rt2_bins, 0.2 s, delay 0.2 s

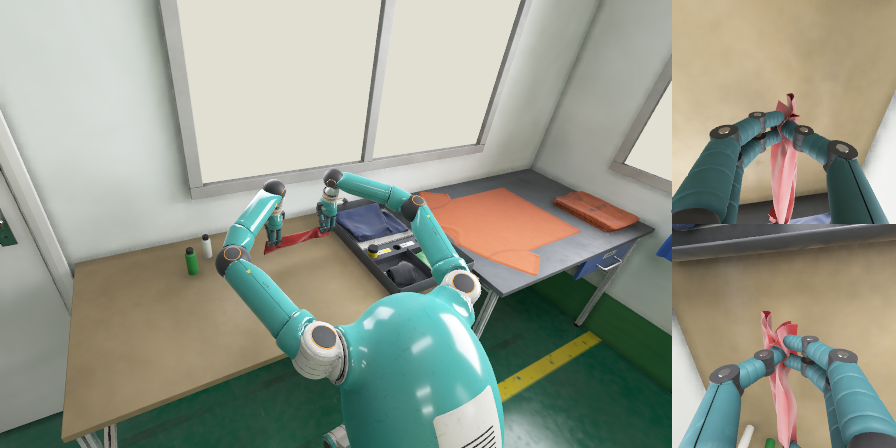R 646 -71 935, 16 1 -99, -99 -1 -16, 0, tips 0 -6 142, 12 7 144, -12 7 144. L 645 144 932, 16 0 -99, 99 1 16, 0, tips 0 6 143, 12 -8 144, -12 -8 145. Base. Camera -362 509 1727, 70 -45 -55, -49 -87 8

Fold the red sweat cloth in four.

0 128 128 128 128 128 128 255 128 128 128 128 128 128 128 128 128 128 128 129 129 126 128 255 128 128 128 128 128 128 128 128 128 128 128 128
